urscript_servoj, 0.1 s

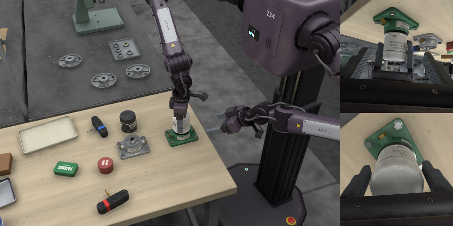R joints 93 27 -129 111 -54 -10 -156, 370 -120 882, 0 0 -100, 58 82 0, 82. L joints -12 53 -55 131 1 -27 20, 290 -2 932, 46 -67 -59, 82 57 0, 88. Torso joints 832. Base. Camera 859 814 1859, -32 -68 -66, -89 45 -3
servoj([1.6237, 0.4799, -2.2445, 1.9321, -0.9401, -0.1754, -2.7171]) # right
rq_move(64) # right
servoj([-0.2073, 0.9179, -0.9600, 2.2856, 0.0188, -0.4734, 0.3490]) # left
rq_move(52) # left
set_torso([0.832])
set_base([0.000, 0.000, 0.0000])

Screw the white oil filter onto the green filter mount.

servoj([1.6343, 0.4728, -2.2560, 1.9305, -0.9303, -0.1663, -2.8007]) # right
set_base([0.000, 0.000, 0.0001])
